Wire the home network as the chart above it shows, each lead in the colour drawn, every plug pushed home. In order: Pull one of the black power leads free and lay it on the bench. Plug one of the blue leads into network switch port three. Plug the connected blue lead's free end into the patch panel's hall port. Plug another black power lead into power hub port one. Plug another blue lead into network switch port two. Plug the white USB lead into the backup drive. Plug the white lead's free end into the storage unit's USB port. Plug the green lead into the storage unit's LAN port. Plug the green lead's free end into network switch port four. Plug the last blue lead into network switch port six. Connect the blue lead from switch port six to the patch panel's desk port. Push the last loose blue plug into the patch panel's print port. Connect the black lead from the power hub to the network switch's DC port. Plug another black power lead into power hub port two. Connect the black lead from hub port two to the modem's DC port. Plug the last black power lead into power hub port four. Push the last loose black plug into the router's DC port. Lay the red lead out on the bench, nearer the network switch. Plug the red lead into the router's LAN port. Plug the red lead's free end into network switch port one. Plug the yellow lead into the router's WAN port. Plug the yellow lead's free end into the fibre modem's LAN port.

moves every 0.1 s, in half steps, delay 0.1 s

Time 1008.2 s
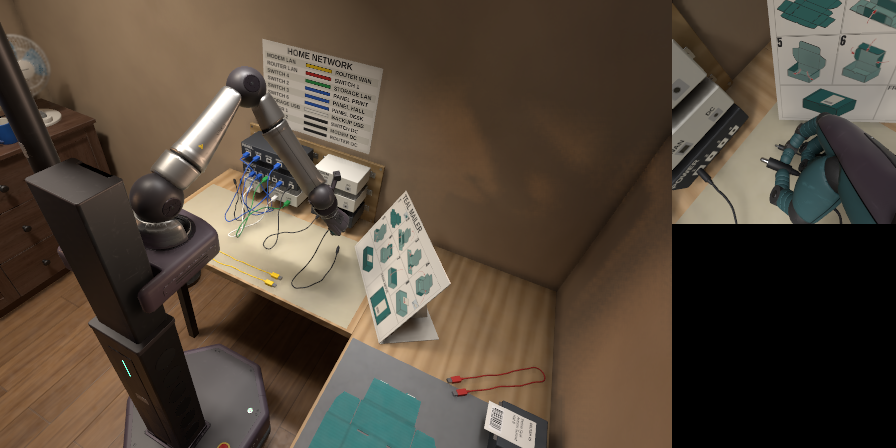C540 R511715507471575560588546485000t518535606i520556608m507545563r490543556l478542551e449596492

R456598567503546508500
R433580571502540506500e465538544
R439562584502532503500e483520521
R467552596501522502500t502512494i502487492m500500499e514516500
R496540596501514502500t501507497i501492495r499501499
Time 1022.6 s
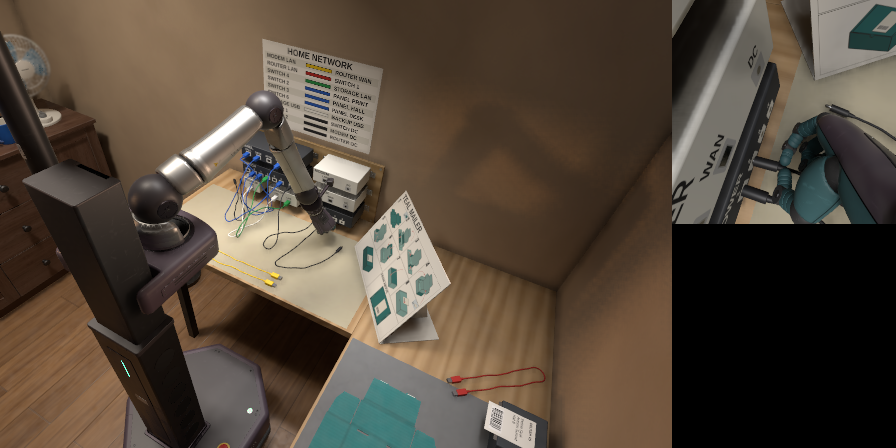C540 R505738534485576564577550459000t516537606i521554607m507545563r490543556l478541551e459607491

Rt501492502i498511501m500499508r500498508l501498507
Rt501491503i498512502m499499507r500498507l500499506
R499496491t501495501i498506501m499499505r500499505
R499480474t500499499
R500464454499502498500i500499500e491464487
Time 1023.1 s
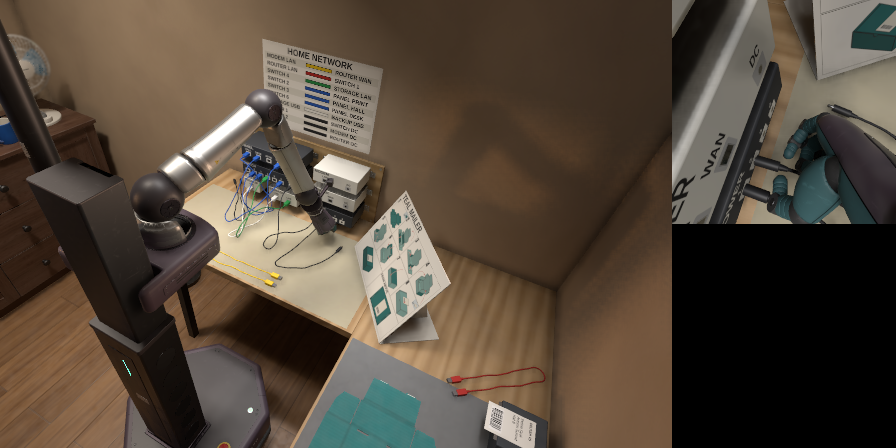C540 R505738534484575564577550460011t518528607i518566608m506543574r490540566l478539559e458606491

R495444426494506495500t500501499e453446506
R487432404486512487500e411442533
R479428388480520482500e372452557
R474426382476524475500e354464563
R473428377473528475500e352478557
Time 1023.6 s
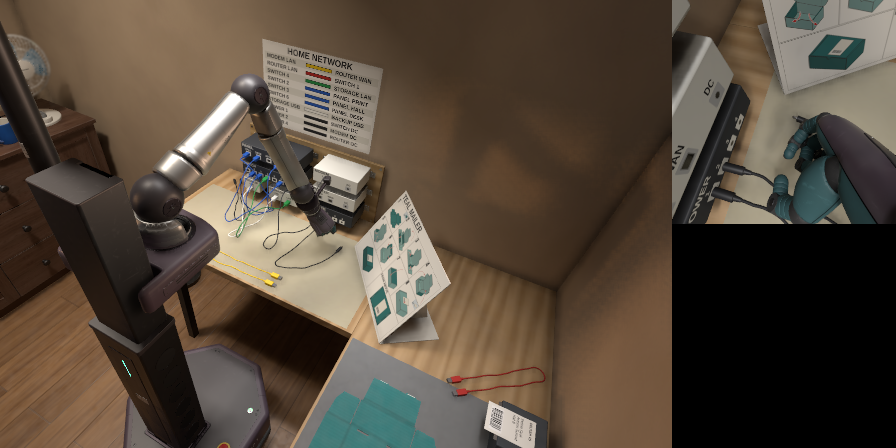C540 R504727517494581559577542451010t517529606i518565608m506543574r490540566l478539559e441595497

R478430374470528474500e364488546
R493438371468530476500e392498534
R512446370467530477500
R538462372465530478500
R553480380467528481500
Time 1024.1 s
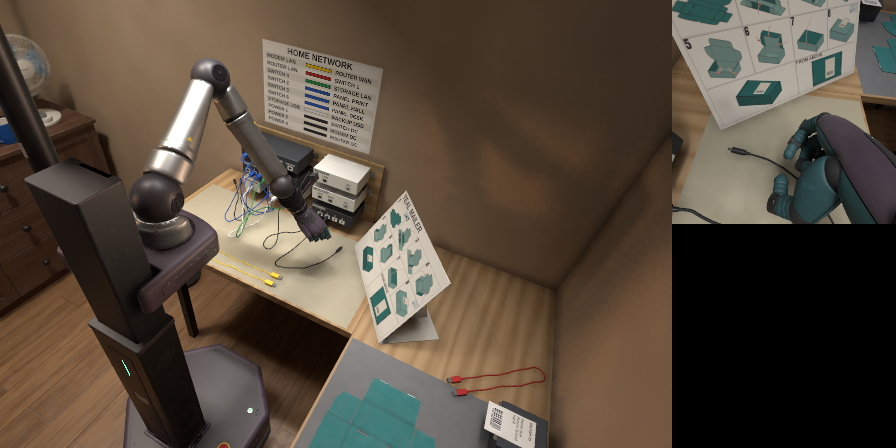C540 R503714491518590540570516431010t517529606i518565608m506543574r490540566l478539559e421595504

R550516407475520485500
R535544439484512491500
R519546467492506496500
R508530487
hold
